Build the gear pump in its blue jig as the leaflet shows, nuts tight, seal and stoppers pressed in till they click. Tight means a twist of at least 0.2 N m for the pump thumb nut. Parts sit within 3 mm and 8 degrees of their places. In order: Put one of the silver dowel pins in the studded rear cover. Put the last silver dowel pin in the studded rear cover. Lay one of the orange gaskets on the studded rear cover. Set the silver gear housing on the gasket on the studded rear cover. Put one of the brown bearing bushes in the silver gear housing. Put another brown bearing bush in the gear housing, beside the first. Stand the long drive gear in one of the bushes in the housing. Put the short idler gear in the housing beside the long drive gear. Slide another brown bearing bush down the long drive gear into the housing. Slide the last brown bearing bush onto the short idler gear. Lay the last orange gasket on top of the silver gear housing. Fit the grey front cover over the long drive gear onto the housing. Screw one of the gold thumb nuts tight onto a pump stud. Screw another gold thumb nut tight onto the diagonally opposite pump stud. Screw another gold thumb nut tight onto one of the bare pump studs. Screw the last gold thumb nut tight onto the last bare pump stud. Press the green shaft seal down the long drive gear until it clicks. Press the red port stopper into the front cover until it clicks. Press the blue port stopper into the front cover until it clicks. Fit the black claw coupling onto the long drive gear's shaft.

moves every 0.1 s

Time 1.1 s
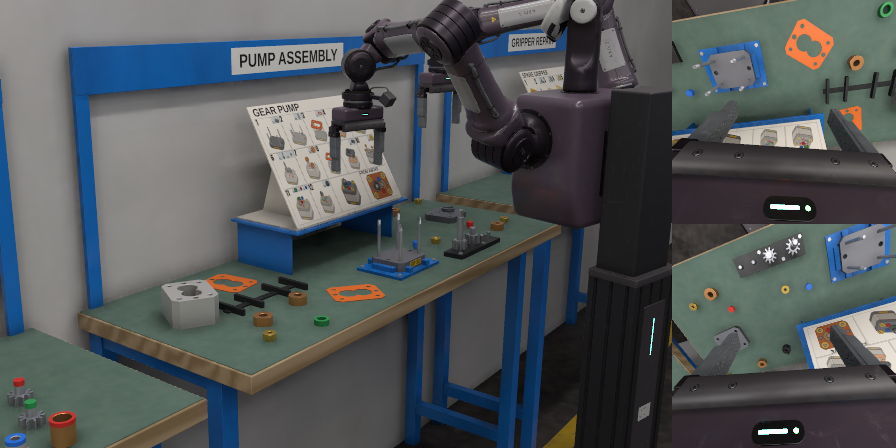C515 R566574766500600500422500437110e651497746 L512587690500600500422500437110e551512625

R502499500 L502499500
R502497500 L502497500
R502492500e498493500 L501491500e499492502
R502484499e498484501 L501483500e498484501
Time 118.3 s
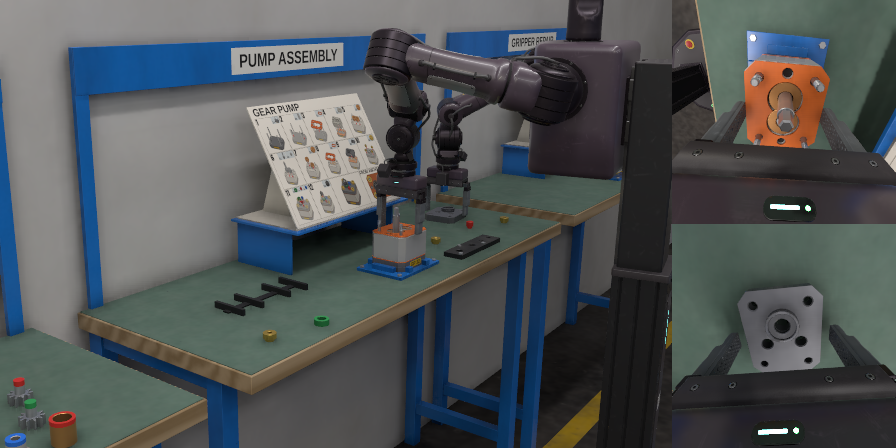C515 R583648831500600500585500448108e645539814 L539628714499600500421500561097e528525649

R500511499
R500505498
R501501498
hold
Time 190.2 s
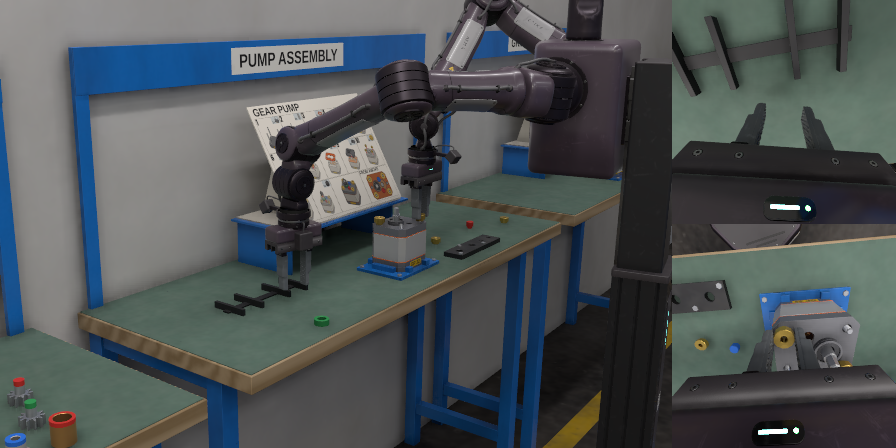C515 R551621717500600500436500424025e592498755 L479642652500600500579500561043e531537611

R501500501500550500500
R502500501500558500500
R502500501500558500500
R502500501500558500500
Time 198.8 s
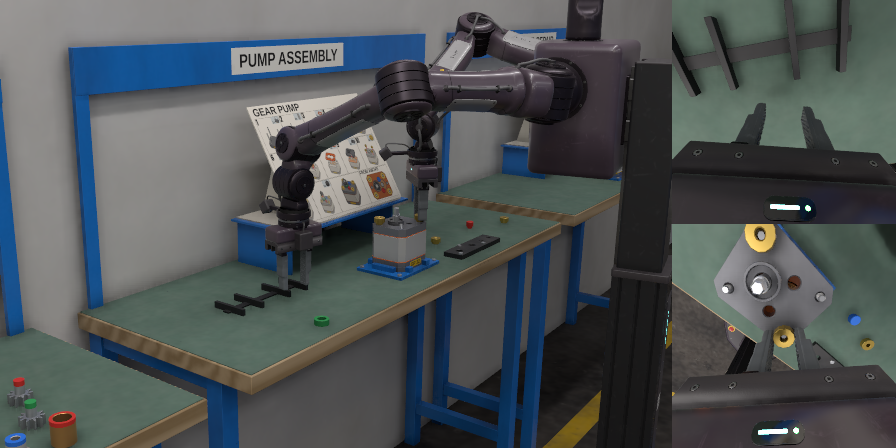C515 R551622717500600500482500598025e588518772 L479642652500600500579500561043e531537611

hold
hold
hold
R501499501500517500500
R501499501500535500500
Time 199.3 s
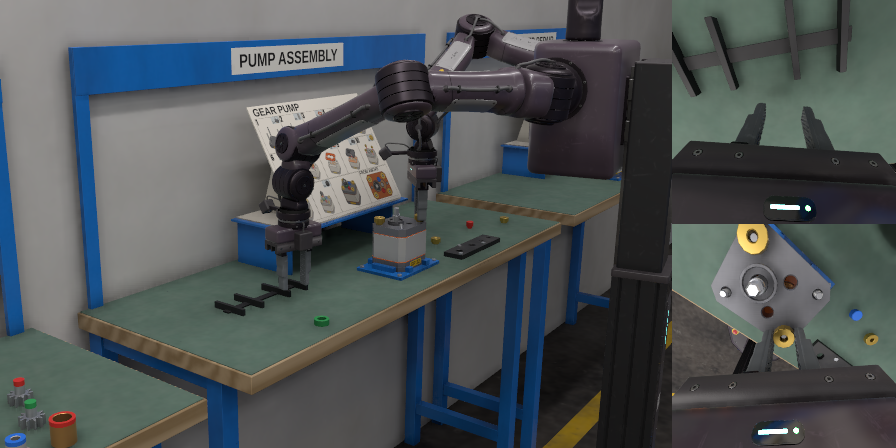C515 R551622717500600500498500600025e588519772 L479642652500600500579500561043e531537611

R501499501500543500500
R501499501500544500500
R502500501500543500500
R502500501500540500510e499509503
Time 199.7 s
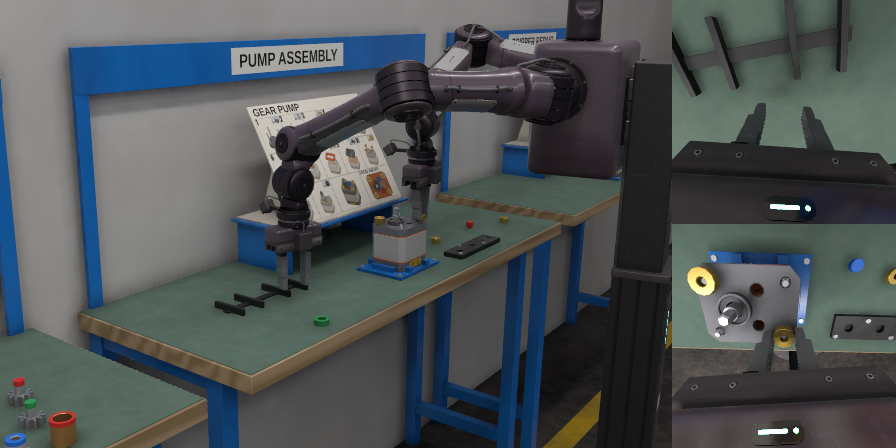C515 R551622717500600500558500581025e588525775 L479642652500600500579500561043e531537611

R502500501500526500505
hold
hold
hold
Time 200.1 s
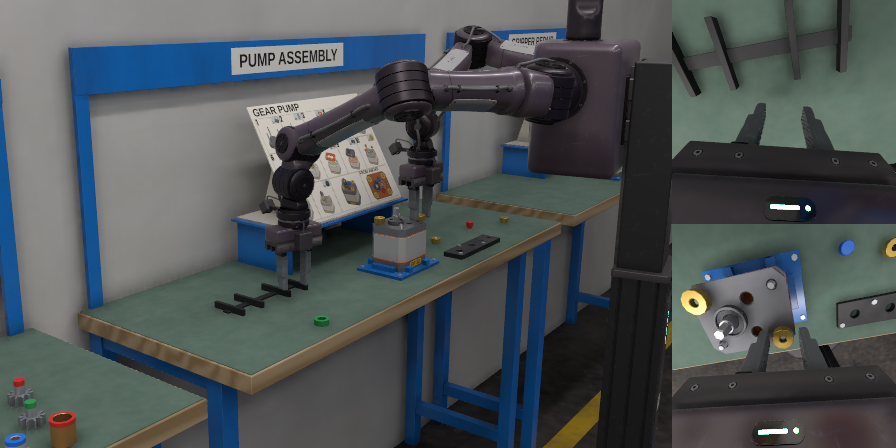C515 R551622718500600500570500571031e588526776 L479642652500600500579500561043e531537611

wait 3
R501499500
hold
hold
R502488504500494501500e503487499
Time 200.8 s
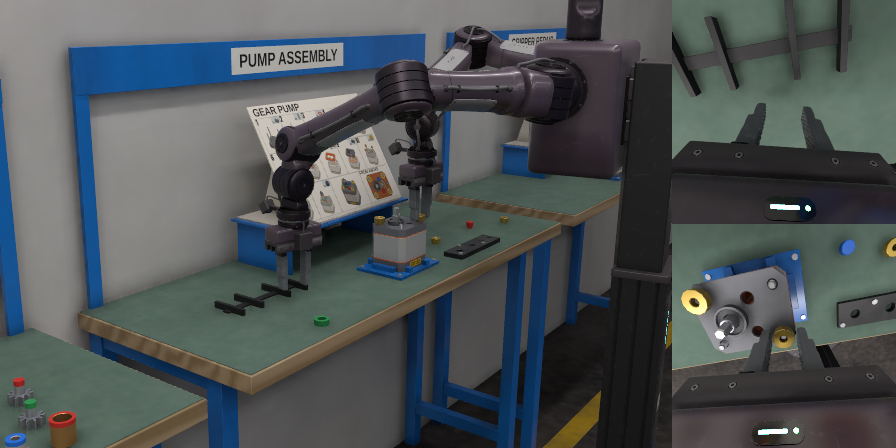C515 R551622717500600500570500572030e588526775 L479642652500600500579500561043e531537611

R503479509500487501503e508474501
R506484520500478500500e512476507
R508493529500471500506
R507499534500468500500
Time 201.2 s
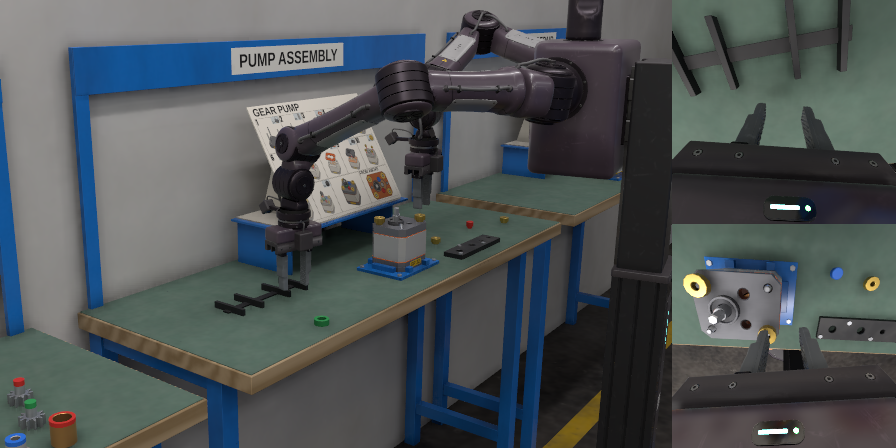C515 R552616725500600500544500590036e594516779 L479642652500600500579500561043e531537611

R507503535500467500500
R507510532500467500500
R506517528500467500503
R505522525500468500500e505501507
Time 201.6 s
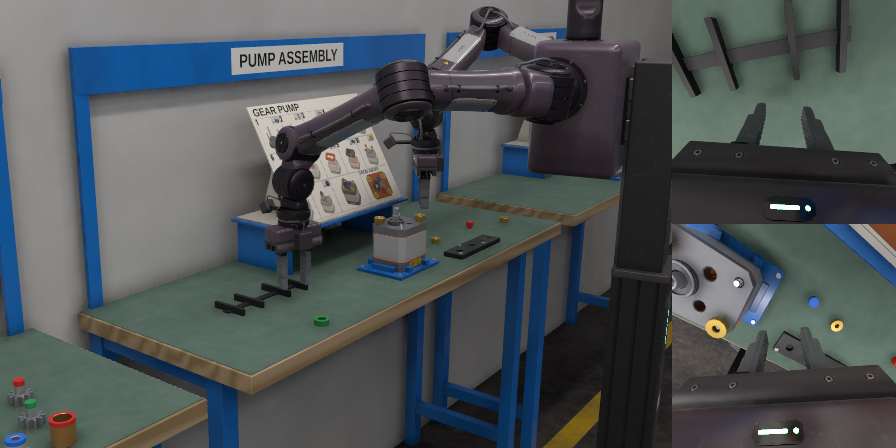C515 R555620739500600500496500600039e600514787 L479642652500600500579500561043e531537611

R506524524500468501500
R505524523500467501500
R506524523500468500500e502512508
R505521520500473500500e502515509
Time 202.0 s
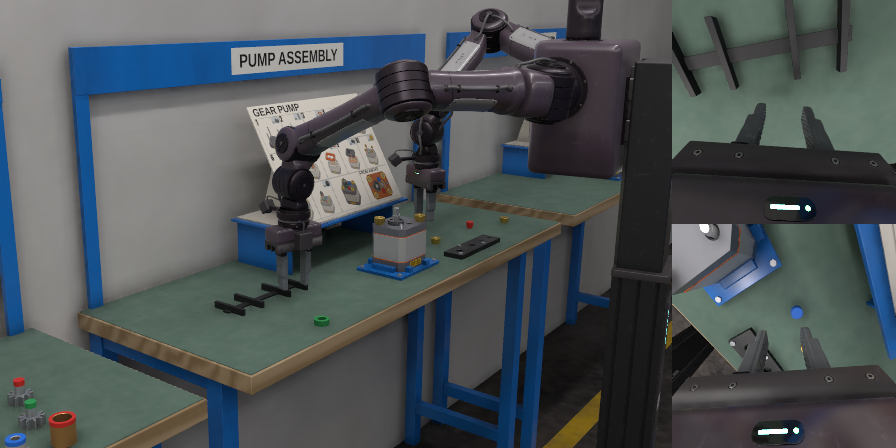C515 R557631749500600500449500586039e602517790 L479642652500600500579500561043e531537611

R504516516500478501500e503514509
R503508509500487501500e502510506
Re500505502
hold
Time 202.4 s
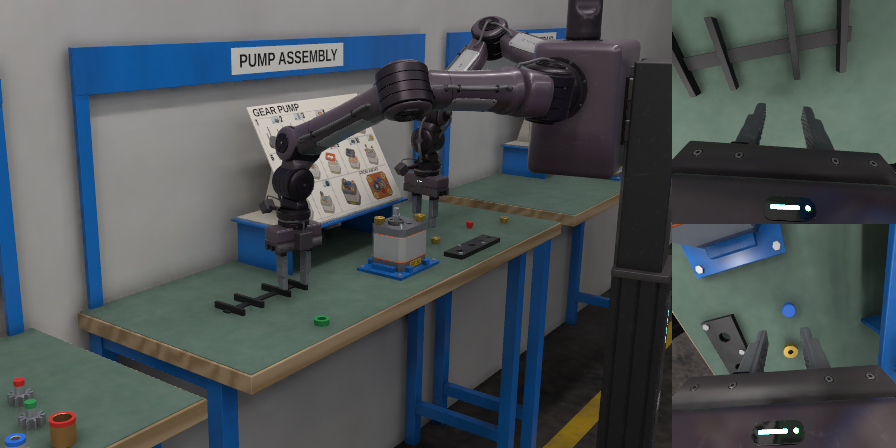C515 R558636753499600500432500574039e603520793 L479642652500600500579500561043e531537611

hold
B499501500
B493505500
B481513500
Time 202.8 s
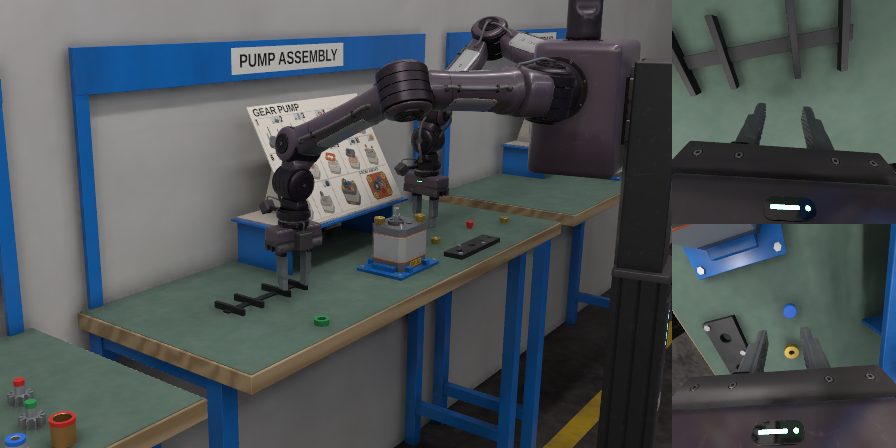C515 R558636752499600499433500574039e604520791 L479642651500600500579500561043e532537610

R503499498501500500500 B468522500
B460528500
B457530501
B460528501
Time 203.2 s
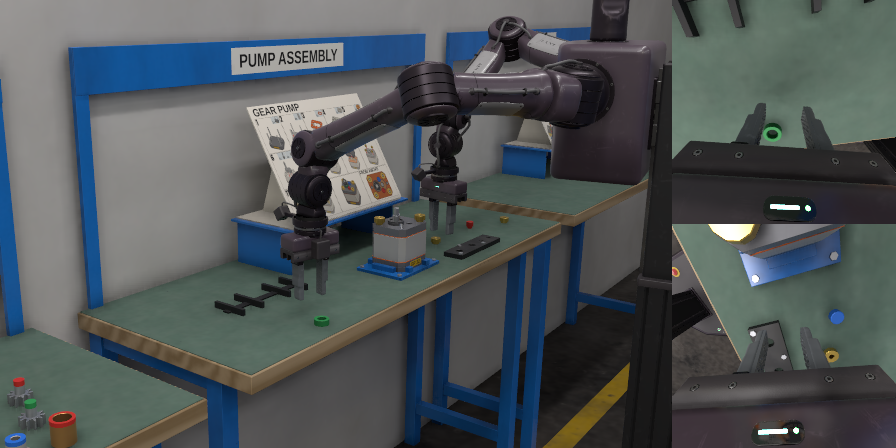C515 R568635734499600501432499574039e612520774 L489641633500600500579500561043e541536591

B469522500
B482513499
hold
hold
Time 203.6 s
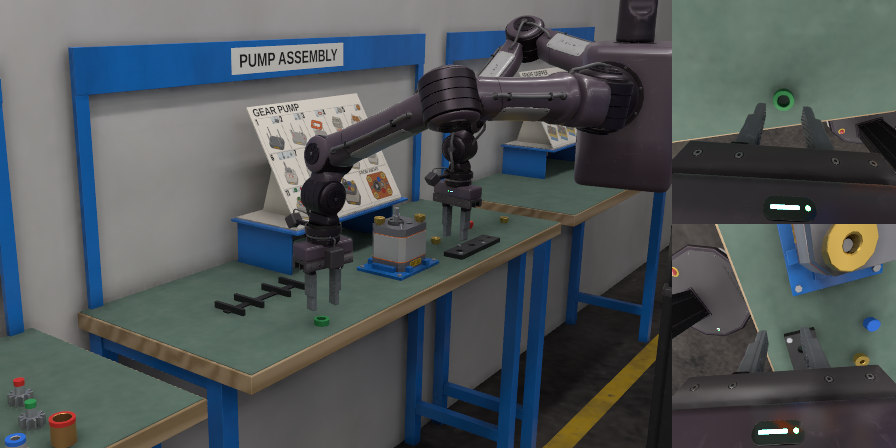C515 R573636724499600501433499574039e617521764 L494642623500600501579500561043e545537583

hold
hold
hold
hold
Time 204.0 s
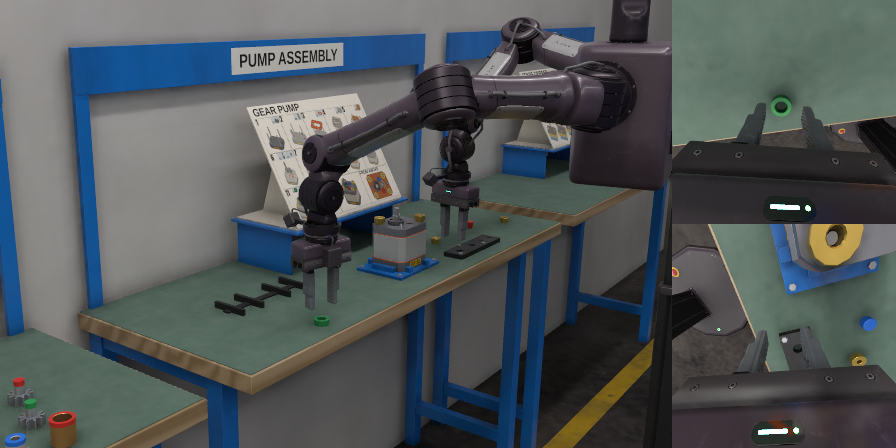C515 R572636725499600500433499574039e617520764 L494642624500600500579500561043e546537583

hold
hold
hold
hold
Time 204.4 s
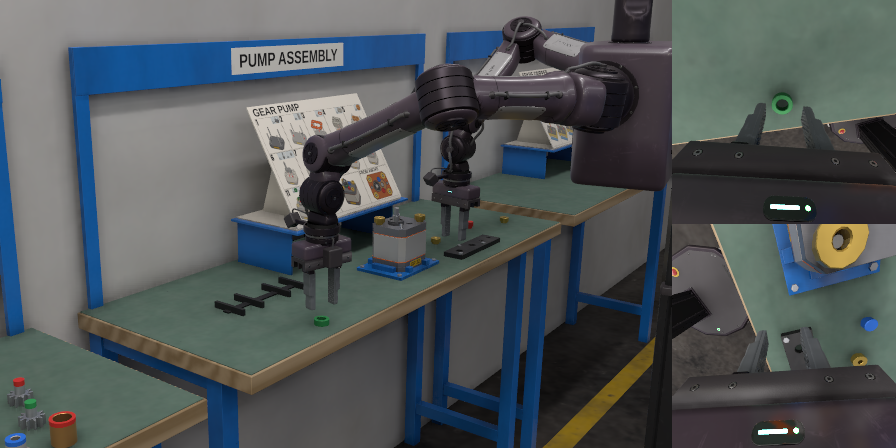C515 R572636725500600500433499574039e617520764 L494642624500600500579500561043e546537583

R500500512500495500500e505509508
R498502525500490500500e510511513
R496505536500487500500e514512516
R494505543500484500500e516514517
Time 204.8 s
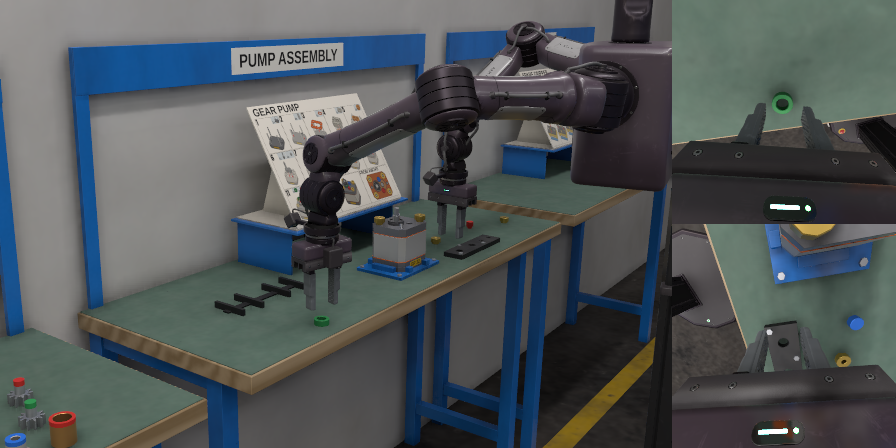C515 R571637735500600500424499565039e621524769 L494642624500600500579500561043e546537583

R494506546500483500500e514517515
R494506546500483500500e512515512
R495505542500484500500e509510508
R496504537500485500500e507509506
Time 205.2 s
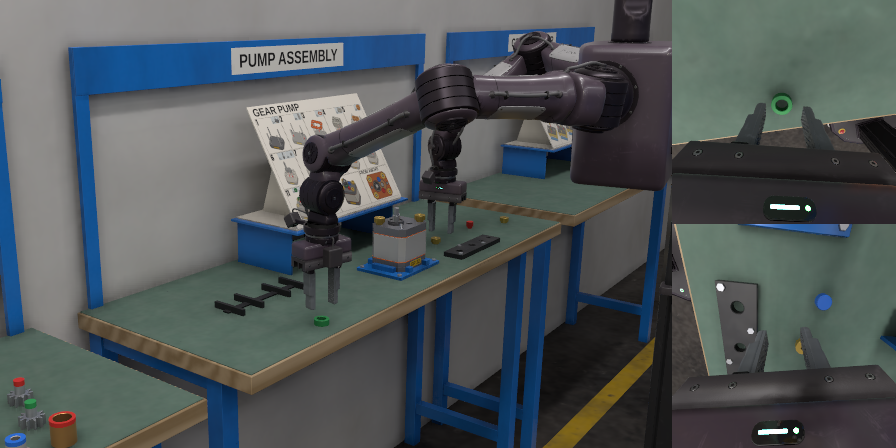C515 R568640754500600500410500543039e628530775 L494642624500600500579500561043e546537583

R497503530500488500500e504510504
R498502523500492500500
R499501512500496501500
R500500504
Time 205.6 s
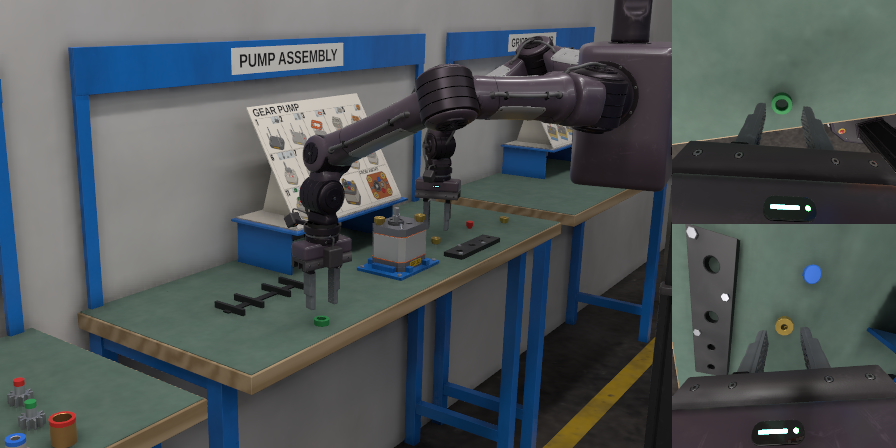C515 R567641764500600499405500531039e630532776 L494642624500600500579500561043e546537583

hold
hold
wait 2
R501499499
hold
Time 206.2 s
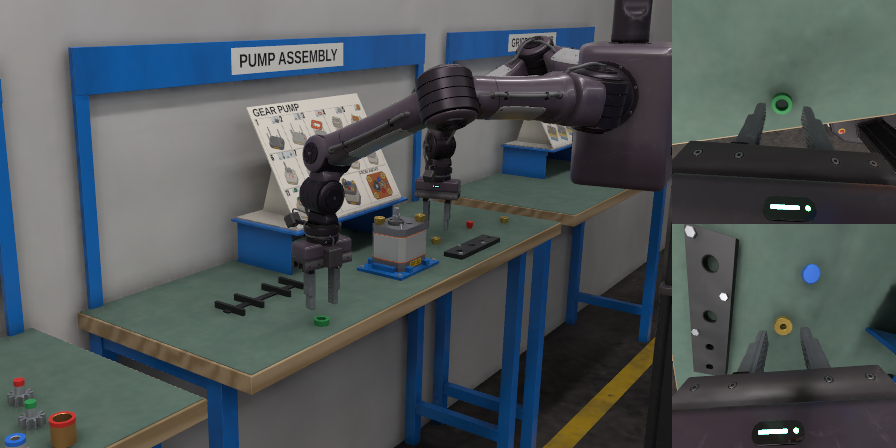C515 R567641764499600500405500531039e630532776 L494642624500600500579500561043e546537583

hold
hold
R502509500500503499500
R502518499501505499500
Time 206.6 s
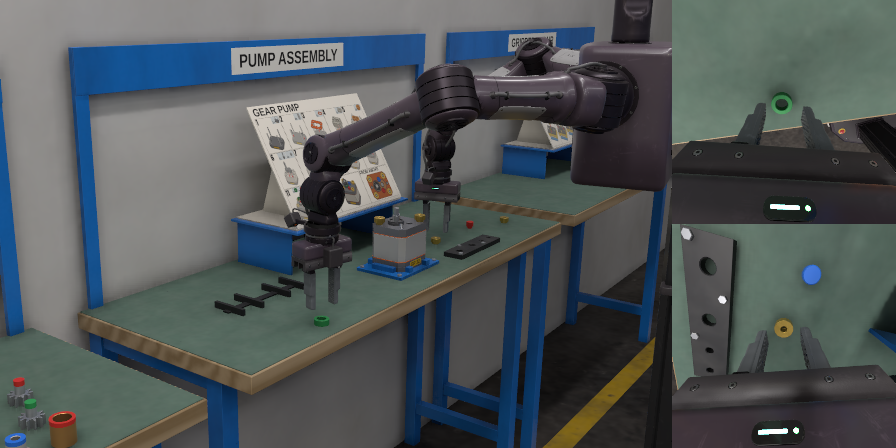C515 R567644764500600500406500534039e629533776 L494642624500600500579500561043e546537583

R501519500501504500500
R501513500
R502507500
hold
